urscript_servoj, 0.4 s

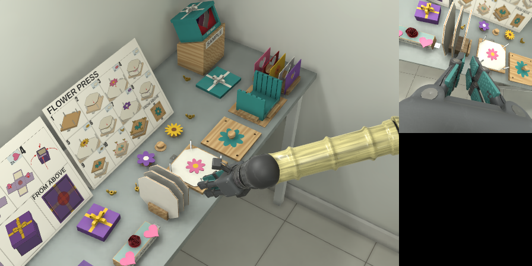R joints 114 43 64 113 65 47 61, 820 -83 952, 62 27 -73, 40 -92 1, 14. Torso joints 541. Base. Camera 30 441 2143, 59 -37 -72, -53 -85 0
servoj([1.9932, 0.7433, 1.1130, 1.9775, 1.1307, 0.8247, 1.0630])
rq_move(222)
set_torso([0.541])
set_base([0.000, 0.000, 0.0000])

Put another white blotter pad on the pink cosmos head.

servoj([1.9848, 0.7027, 1.1209, 1.9614, 1.1330, 0.8109, 1.0659])
set_base([0.000, 0.000, -0.0232])
